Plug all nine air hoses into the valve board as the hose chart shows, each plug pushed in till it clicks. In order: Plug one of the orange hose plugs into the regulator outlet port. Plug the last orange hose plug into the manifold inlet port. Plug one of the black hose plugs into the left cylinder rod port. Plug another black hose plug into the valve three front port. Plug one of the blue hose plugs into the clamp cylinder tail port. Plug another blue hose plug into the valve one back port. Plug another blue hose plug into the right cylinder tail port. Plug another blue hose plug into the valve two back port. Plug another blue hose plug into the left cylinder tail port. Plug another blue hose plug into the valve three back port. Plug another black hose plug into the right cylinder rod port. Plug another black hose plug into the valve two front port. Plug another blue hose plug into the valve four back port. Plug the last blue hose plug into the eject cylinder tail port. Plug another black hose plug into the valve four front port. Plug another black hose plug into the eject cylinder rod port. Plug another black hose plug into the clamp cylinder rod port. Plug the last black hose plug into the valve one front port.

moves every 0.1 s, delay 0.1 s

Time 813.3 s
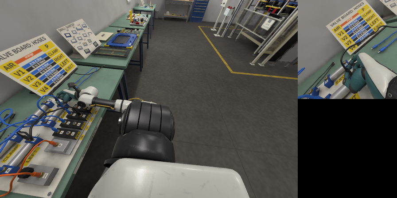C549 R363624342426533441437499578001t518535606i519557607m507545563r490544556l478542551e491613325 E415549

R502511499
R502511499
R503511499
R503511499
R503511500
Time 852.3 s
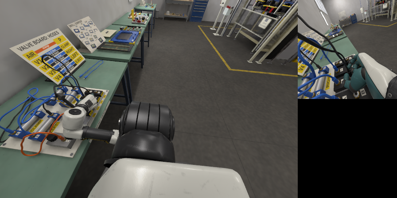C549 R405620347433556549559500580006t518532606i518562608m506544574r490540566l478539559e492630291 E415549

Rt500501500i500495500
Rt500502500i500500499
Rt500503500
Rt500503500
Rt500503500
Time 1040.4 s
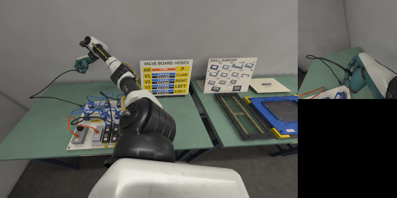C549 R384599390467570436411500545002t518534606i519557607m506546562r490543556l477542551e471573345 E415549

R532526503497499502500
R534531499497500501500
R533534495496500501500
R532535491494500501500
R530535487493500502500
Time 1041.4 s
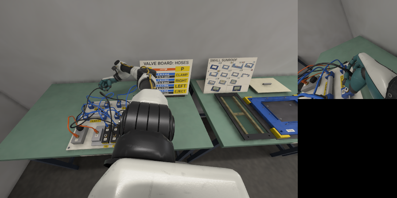C549 R412634380462551423410500544002t518534606i519557607m506546562r490543556l477542551e497579348 E415549

R502518475
R498513480
R498509485501499499500
R499504491
R500499496501500500500
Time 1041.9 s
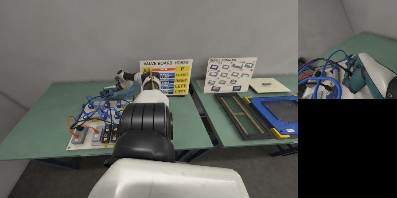C549 R414644369460546421411500545002t518534606i518557607m506546562r490543556l478542551e502582347 E415549

hold
R500498499
hold
hold
hold
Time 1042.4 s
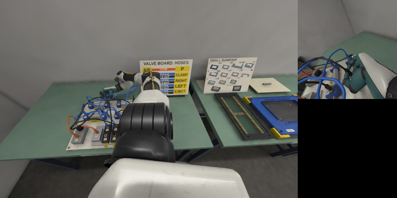C549 R414644369460547421411500545002t518534606i518557607m506546562r490543556l478542551e502583347 E415549

hold
R500497499
R499497500
hold
R499498498
hold
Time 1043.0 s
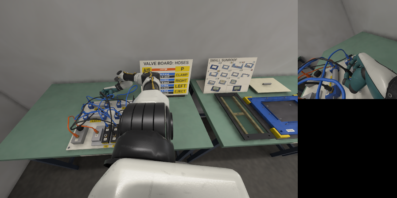C549 R413644369461547421411500545002t518534606i518557607m506546562r490543556l478542551e502583347 E415549

hold
R497502496
R495505494
R496507494
R499507497
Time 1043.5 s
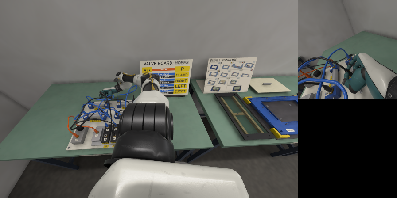C549 R412646368461547421410500545002t518534606i518557607m506546562r490543556l478542551e501585346 E415549

R501505499
R502504499
Rt501512495i503488493
R503502501t501514493i503486491
R503499501t500510496i502489494
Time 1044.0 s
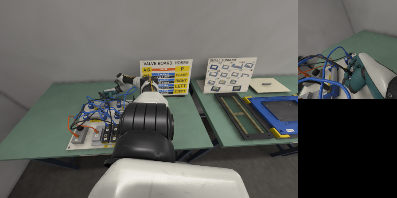C549 R412649368460547421410500545002t519535606i518558608m506546562r490543556l478542551e499588345 E415549

R504499501i503488493
Rt500512494i503486491
Rt501514492i502484488
Rt501517490i499483487
Rt501515492i502485488
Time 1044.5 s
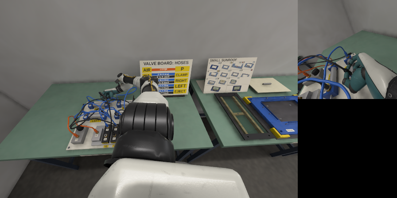C549 R413649369460547421410500545002t518535606i519557608m506546562r490543556l478542551e499588345 E415549

Rt502516491i504483487
Rt502518490i504481485
Rt502520488i505479483
hold
hold
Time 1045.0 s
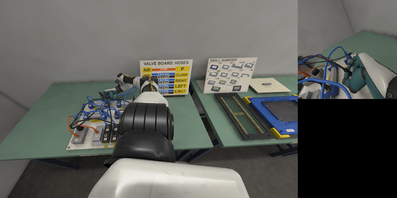C549 R413649369461547421410500544001t519535606i519557608m506546562r490543556l478542551e499588345 E415549

R502498501
R504497503
R505497505
R505497506
R505498506
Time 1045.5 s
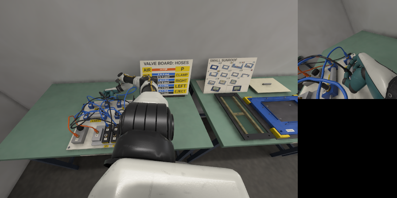C549 R414649370460547421410500544001t519535606i519558608m506546562r490543556l478542551e499588345 E415549

R505499505
R504500502
R502500499
R502500498
hold
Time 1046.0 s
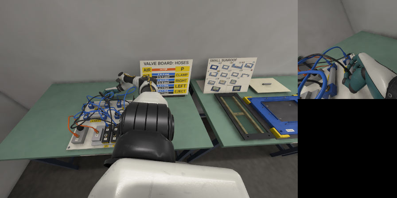C549 R414649371460546421410499544002t519535606i519558608m506546562r490543556l478542551e498588345 E415549

hold
hold
R503499501
R504499503
R504500504
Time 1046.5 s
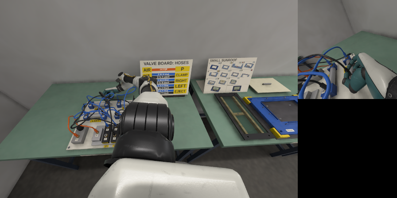C549 R414648371460546421410499544002t519535606i519558608m506546562r490543556l478542551e498588345 E415549

R504500503
R504500500
R504500496
R502501496
R500501497
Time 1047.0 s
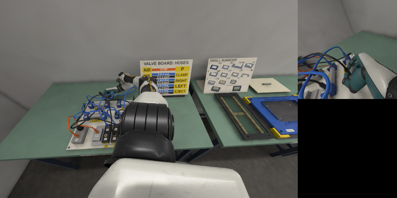C549 R415649372460547421411499545002t519535606i519558608m506546562r490543556l478542551e498588345 E415549

R500501499
R500500501
R502500501
R504500500
R503500499
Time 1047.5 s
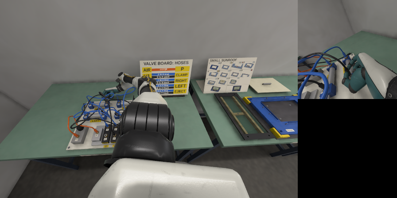C549 R414649372460546421410499544002t520535606i518558608m506546562r490543556l478542551e496589345 E415549

R502500498t500520489i505479482
hold
R503500498
hold
hold
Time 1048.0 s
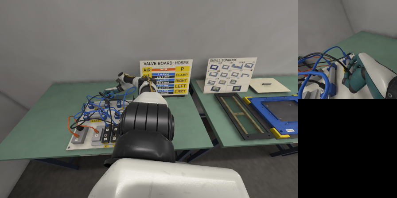C549 R414649372460547421411499545002t519535606i519558608m506546562r490543556l478542551e497589345 E415549

R503503498
R503505497
R504507497
R504507498
R504508497
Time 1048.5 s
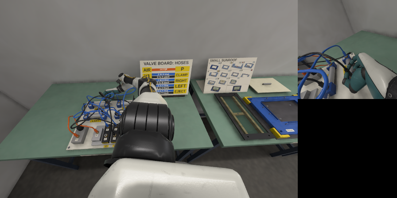C549 R414650371460546421410499544002t519535606i519558608m506546562r490543556l478542551e497589344 E415549

R504509497
R505509497t502521487i504479485
R506509498
R506509499
hold
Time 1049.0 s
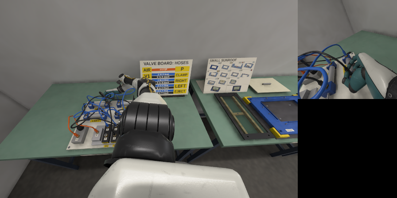C549 R414652371460547421410499544001t520537604i519559608m506546562r490543556l478542551e495591344 E415549

R505507500
R504506500
R504507499
R504507498
R504508497
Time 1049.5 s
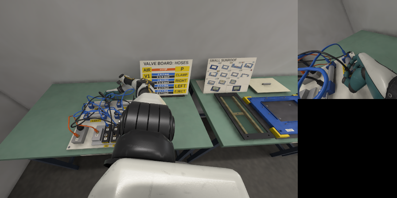C549 R414653372460547421410499544000t520537605i519559609m506546562r490543556l478542551e494591344 E415549

R505508497
R506509497
R506509498
R505507498
R505505498
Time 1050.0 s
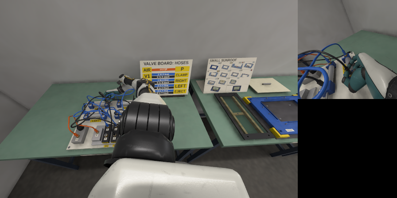C549 R414653372460547421410498544000t521537604i519559609m506546562r490543556l478542551e494591344 E415549

R504504498
hold
hold
R502501498t500510495i502487493
R500498498t500499500i500499500
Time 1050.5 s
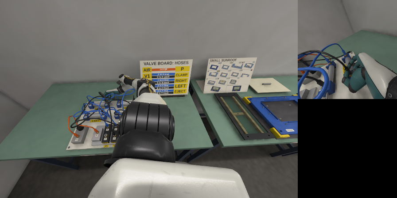C549 R414653371460547421410499544000t521537604i519559609m506546562r490543556l478542551e495591344 E415549

R500498497t500498500i499502500
R500498497t500496500i499504499
R501497498t499493501i499507499m500499503r500499502l500499501
R502495501t498492502i499506499m500498507r501497504l501498505
R504491505t498496501i499503499m500498507r500499505l500499503
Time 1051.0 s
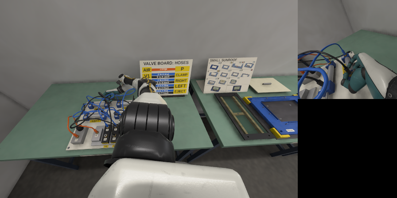C549 R415652371461547421410500545010t520530605i518566608m506545564r490542557l478541552e496591343 E415549

R505488508t498499501i499500500m500499507r500499503l501499505
R506482511m500500505r500500502l501499504
R507478512t499500500i500499500r500500502
R507478511t499500500r500500502l500500502
R506482508m500500501r500500502
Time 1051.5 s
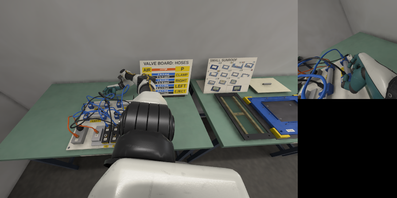C549 R418645377460547421411500545012t518528606i517567608m506543574r490541562l479539558e495586345 E415549

R503488503r500500502l500500501
Rr500500502
Rr500500502
hold
hold
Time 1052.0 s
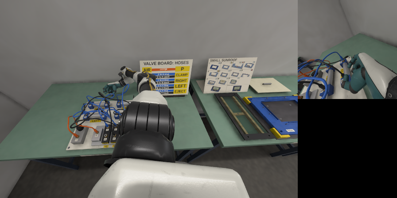C549 R419642379461547421410500545012t517528606i518566608m506543574r490541565l478539559e496584346 E415549

hold
R501497497
hold
R501497497
hold
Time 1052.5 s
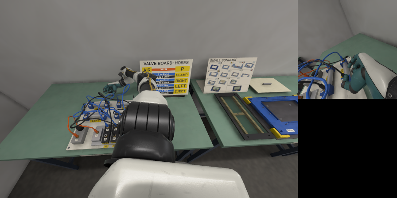C549 R419642379461547421410500545012t517528606i518566608m506543574r490541566l478539559e496584347 E415549

hold
hold
R497492500503498499500t500499500
R494486504507496498500
R492480509511494496500
R491477513513493495500
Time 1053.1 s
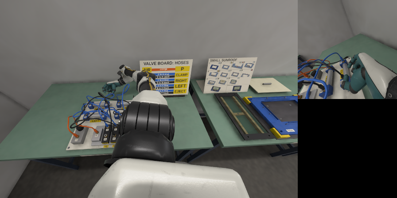C549 R417639381463551422409499542013t517527606i518566608m506543574r490541566l478539559e495582347 E415549

R490472517516493495500
R489469518518493496500
R486467515521491499500
R482468511523488502500
R482472506525485504500
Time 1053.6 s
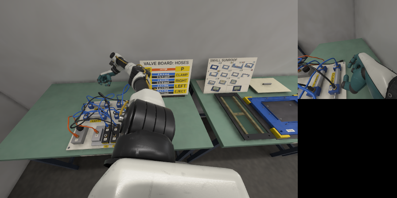C549 R412627391477575438404494528013t517527606i518566608m506543574r490541566l478539559e486576348 E415549

R482476503525484506500
R483480502524483507500
R484483500523483508500
R483483499524483508500
R483483498524483507500
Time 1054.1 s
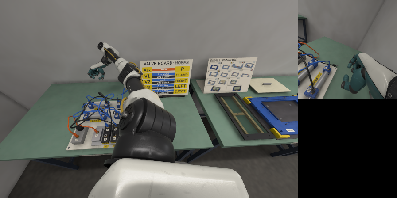C549 R402616396481594470403478492013t517527606i518566608m506543574r490541566l478539559e477573347 E415549

R482482497523482507500
R481482495522481507500
R479481493522481506500
R478480492522481506500
R479478490520482506500
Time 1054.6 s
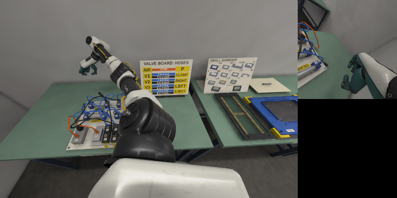C549 R391608397473596503416478451013t517527606i518566608m506543574r490541566l478539559e468571345 E415549

R480478489519483506500
R482479489516485506500
R485481490513487505500
R489484491510490503500
R493487492507493502500
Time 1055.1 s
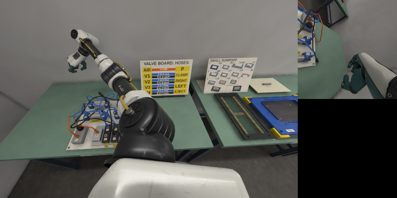C549 R379597394459588523437491423013t517527606i518566608m506543574r490541566l478539559e460569341 E415549

R496492494504496502500
R500496497
hold
hold
hold
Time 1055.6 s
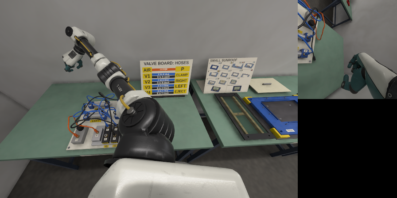C549 R377594393455585526443495418013t517527606i518566608m506543574r490541566l478539559e458568340 E415549

hold
R503498497
R504498498
hold
hold
hold
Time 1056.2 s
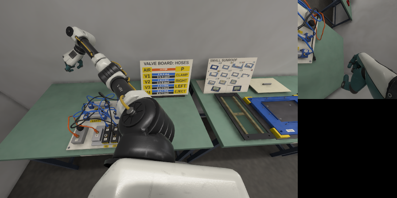C549 R377594393455585526442495418013t517527606i518566608m506543574r490541566l478539559e458569341 E415549

hold
B502501498
B505504495
B510507492
B514509488
B518512484
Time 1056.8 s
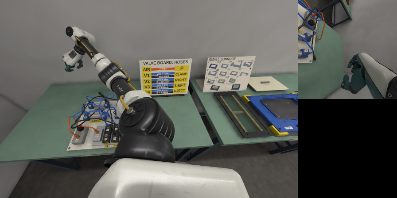C549 R377594393455585526443495418013t517527606i518566608m506543574r490541566l478539559e458569340 E415549

B521515481
B525517478
B528519475
B531521473
B535523470
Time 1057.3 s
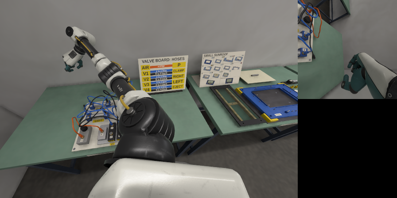C549 R377594393455585526442495418013t517527606i518566608m506543574r490541566l478539559e458569341 E415549

B538525467
B540526464
B543527463
B546529461
B546530459
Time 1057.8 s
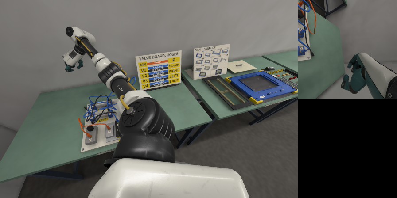C549 R377594393455585526442495418013t517527606i518566608m506543574r490541566l478539559e459569342 E415549

B549532457
B550532457
B551533456
B551533455
B551533455
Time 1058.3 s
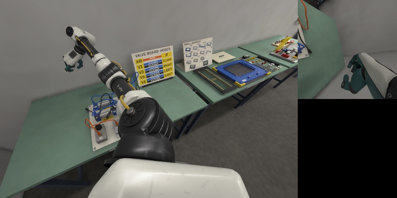C549 R377594393455585526442495418013t517527606i518566608m506543574r490541566l478539559e459569342 E415549

B552533455
B551532456
B550532457
B549532457
B548531458
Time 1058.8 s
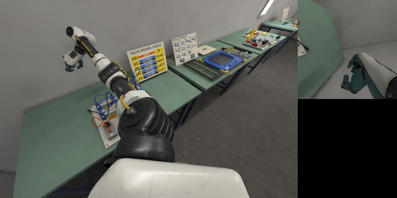C549 R377594393455585526442495418013t517527606i518566608m506543574r490541566l478539559e459568342 E415549

B546529460
B545529461
B541527464
B539525466
B536524468
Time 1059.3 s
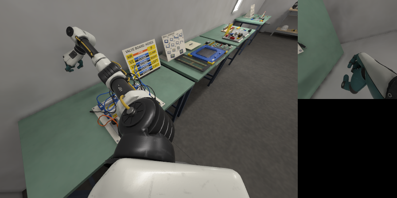C549 R377594393455585526442495418013t517527606i518566608m506543574r490541566l478539559e459569341 E415549

B533522470
B530520473
B527518476
B523516480
B519513484
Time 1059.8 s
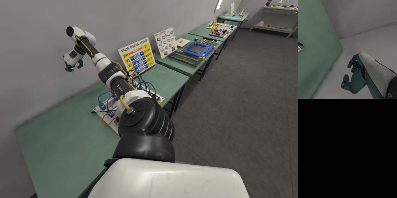C549 R377594393455585526442495418013t517527606i518566608m506543574r490541566l478539559e459569342 E415549

B516510486
B512508489
B508505493
R502498497
hold
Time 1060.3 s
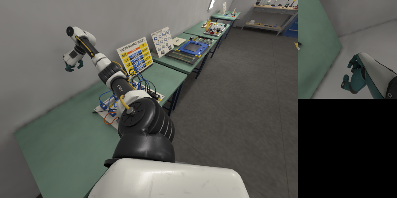C549 R378594393455585526442495418013t517527606i518566608m506543574r490541566l478539559e459569341 E415549

hold
hold
hold
hold
hold
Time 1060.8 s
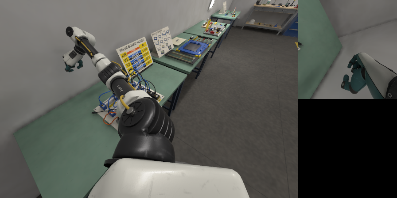C549 R377594393455585526442495418013t517527606i518566608m506543574r490541566l478539559e458569341 E415549

hold
hold
R502505494501499498500
R501512489501497496500
R500520484501495494500
R500524481501494493500
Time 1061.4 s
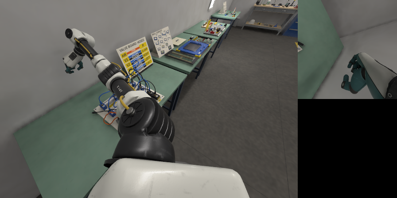C549 R377597391457587526444497417013t517527606i518566608m506543574r490541566l478539559e457570340 E415549

R501531476502493491500
R503534473502491489500
R505536469502489488500
R508536465502488487500
R512535463502487486500
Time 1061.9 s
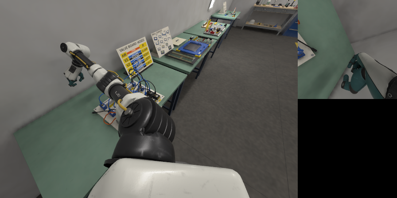C549 R378615379469592523458509410013t517527606i518566608m506543574r490541566l478539559e455578335 E415549

R514533462502487485500
R515533463501487485500
R515535465501488487500
R512536474500491490500
R509538482499494493500
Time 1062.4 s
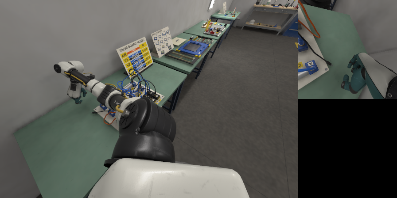C549 R385635360489597522484520403013t517527606i518566608m506543574r490541566l478539559e453591327 E415549

R505534490
R503530496
R502522499501500500500
R501515499
R501507498
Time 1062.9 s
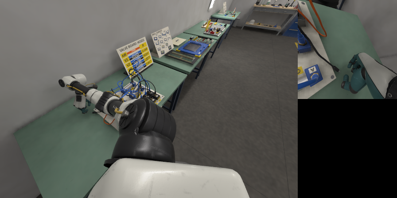C549 R387653356494598520491520402013t517527606i518566608m506543574r490541566l478539559e451595321 E415549

hold
hold
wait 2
R501497499
R501497500
hold
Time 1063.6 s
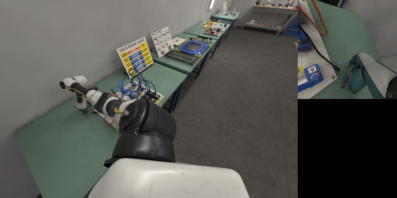C549 R387655356494598521491520403013t517527606i518566608m506543574r490541566l478539559e450595321 E415549

hold
R509505498500497499500
R516512498500494497500
R519515498500493496500
R518515497500494497500
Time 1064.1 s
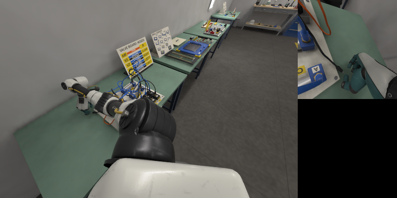C549 R390658356495598520495520402013t517527606i518566608m506543574r490541566l478539559e450596321 E415549

R512513497500496498500
R505510498
R501506498
R501502498
hold
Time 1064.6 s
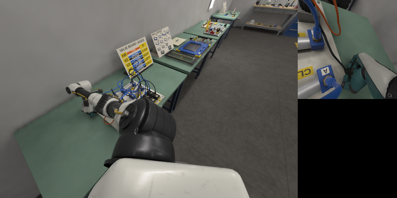C549 R395666356497598520502520402013t517527606i518566608m506543574r490541566l478539559e450596319 E415549

hold
R502498498
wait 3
R501500498t500505500i500495500
R501501498
R502500498i500495500
